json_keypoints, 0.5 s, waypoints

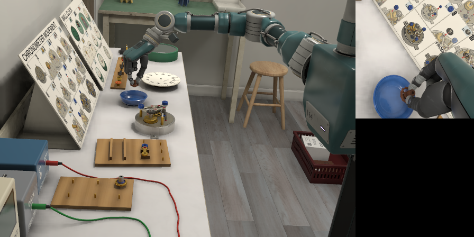R 520 -512 83, 5 2 -100, 92 38 5, 0, tips 13 35 124, 17 56 126, 7 45 63, -10 43 56, -22 42 51. Camera 600 920 623, -15 -89 -43, -99 13 8
{"arm": {"points": [514.5, -514.9, 202.6, 511.1, -516.3, 82.2, 529.9, -508.5, 83.3], "thumb": [12.8, 34.9, 124.3], "index": [17.3, 55.8, 125.6], "middle": [6.8, 44.8, 62.6], "ring": [-10.1, 43.0, 55.5], "little": [-21.8, 41.5, 50.5]}}

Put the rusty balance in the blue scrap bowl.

{"arm": {"points": [514.4, -514.0, 194.8, 511.2, -515.5, 74.4, 529.7, -507.9, 75.5], "thumb": [16.6, 51.3, 118.9], "index": [18.9, 41.5, 119.9], "middle": [6.8, 44.8, 62.5], "ring": [-10.2, 43.3, 55.3], "little": [-21.0, 40.7, 51.2]}}
